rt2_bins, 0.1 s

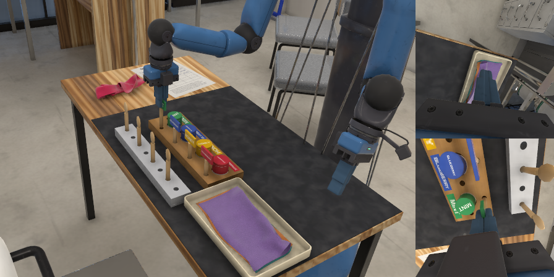R 502 -228 124, 0 0 -100, 100 -4 0, 5. L 412 384 188, 40 6 -91, 90 12 41, 0. Base. Camera 1084 809 790, -50 -67 -56, -82 57 6

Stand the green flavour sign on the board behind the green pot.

0 128 128 127 128 128 128 241 128 128 128 128 128 128 255 128 128 128
